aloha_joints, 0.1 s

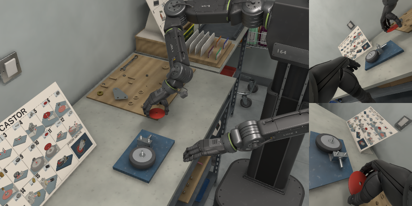R joints 61 80 -91 115 32 -69 102, 437 -428 96, -1 0 -100, 68 -74 -1, 62, tips 13 1 104, 17 75 105, 3 76 105, -10 73 101, -23 72 92. L joints 74 1 -101 56 101 -19 -23, 589 -168 117, 12 -26 -96, -41 87 -29, 81, tips 13 10 103, 18 -89 104, 3 -90 105, -11 -90 102, -24 -88 86. Torso joints 835. Base. Camera 1316 101 938, -68 -41 -61, -52 85 0
[1.287, 0.015, -1.763, 0.969, 1.771, -0.328, -0.393, 1.00, 0.013, 0.010, 0.103, 0.018, -0.089, 0.104, 0.003, -0.090, 0.105, -0.011, -0.090, 0.102, -0.024, -0.088, 0.086, 1.057, 1.393, -1.587, 2.010, 0.552, -1.208, 1.789, 0.77, 0.013, 0.001, 0.104, 0.017, 0.075, 0.105, 0.003, 0.076, 0.105, -0.010, 0.073, 0.101, -0.023, 0.072, 0.092, 0.835, 0.000, 0.000, 0.000]

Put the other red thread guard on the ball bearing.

[1.283, 0.015, -1.760, 0.966, 1.774, -0.329, -0.400, 1.00, 0.013, 0.010, 0.103, 0.018, -0.089, 0.104, 0.003, -0.090, 0.105, -0.011, -0.090, 0.102, -0.024, -0.088, 0.086, 1.169, 1.227, -1.612, 1.801, 0.628, -1.104, 1.580, 0.59, 0.013, 0.003, 0.105, 0.017, 0.074, 0.105, 0.004, 0.077, 0.105, -0.010, 0.072, 0.101, -0.023, 0.072, 0.092, 0.836, 0.000, 0.000, 0.000]
